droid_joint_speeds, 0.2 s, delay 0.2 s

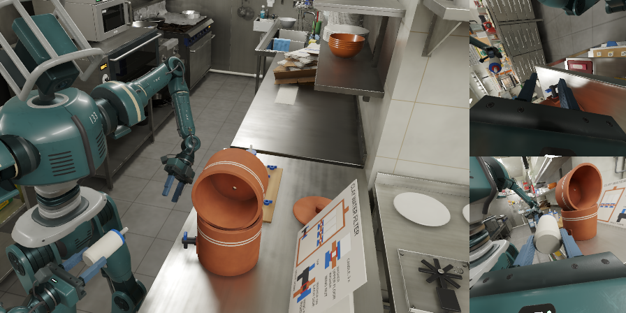R joints 76 76 -122 117 11 53 -142, 295 -142 203, 0 100 4, 100 0 0, 49. L joints 43 104 -96 130 -23 33 123, 219 251 121, 18 -82 -54, 28 57 -77, 41. Torso joints 489. Base. Camera 923 -566 919, -42 75 -51, 86 51 4

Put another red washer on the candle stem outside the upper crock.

[0.00, 0.00, 0.00, 0.00, 0.00, 0.00, 0.00, 0.64, -0.37, 0.07, 0.85, -0.19, -1.32, 0.29, 0.47, 0.62, 0.000, 0.000, 0.000, 0.00]
